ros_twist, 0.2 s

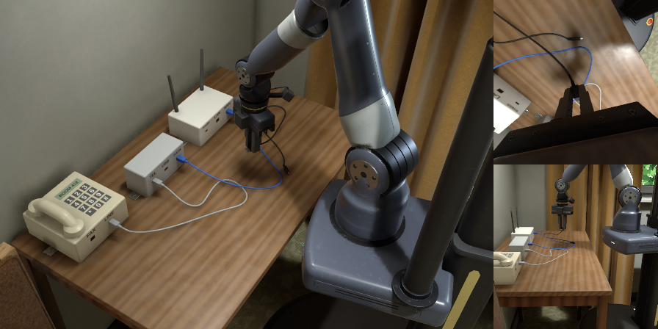R 371 -149 900, 0 0 -100, -80 60 0, 15. Camera 64 867 1842, 22 -69 -69, -95 -32 2

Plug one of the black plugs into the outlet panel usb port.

twist: {linear: {x: 0.185, y: 0.140, z: -0.006}, angular: {x: 0.03, y: 0.01, z: -1.47}}
gripper: {position: 0.006}
